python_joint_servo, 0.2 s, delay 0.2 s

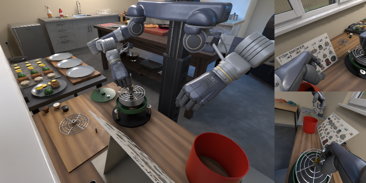R joints 37 66 -84 113 78 -62 18, 346 35 185, -28 19 -94, 50 86 3, 5, tips 15 33 124, 16 60 125, 7 45 63, -10 43 57, -22 42 52. L joints 104 87 -77 107 117 -69 -4, 371 350 280, -8 -37 -93, -98 21 0, 9, tips 15 -30 124, 15 -64 126, 6 -44 74, -10 -40 66, -21 -39 60. Torso joints 595. Base. Camera 741 526 582, -56 -61 -56, -74 67 0
right.servo_j([0.649, 1.156, -1.467, 1.976, 1.363, -1.089, 0.308])
right.gripper.move(0.005)
right.move_thumb(0.015, 0.033, 0.124)
right.move_index(0.016, 0.060, 0.125)
right.move_middle(0.007, 0.045, 0.063)
right.move_ring(-0.010, 0.043, 0.057)
right.move_little(-0.022, 0.042, 0.052)
left.servo_j([1.823, 1.526, -1.337, 1.868, 2.036, -1.210, -0.068])
left.gripper.move(0.009)
left.move_thumb(0.015, -0.030, 0.124)
left.move_index(0.015, -0.064, 0.126)
left.move_middle(0.006, -0.044, 0.074)
left.move_ring(-0.010, -0.040, 0.066)
left.move_little(-0.021, -0.039, 0.060)
torso.move(0.595)
base.move(0.000, 0.000, 0.000)

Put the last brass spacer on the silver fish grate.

right.servo_j([0.650, 1.156, -1.467, 1.977, 1.362, -1.089, 0.309])
right.gripper.move(0.002)
right.move_ring(-0.011, 0.043, 0.057)
right.move_little(-0.021, 0.041, 0.052)
left.move_index(0.016, -0.064, 0.126)
left.move_middle(0.006, -0.043, 0.073)
left.move_little(-0.021, -0.039, 0.059)
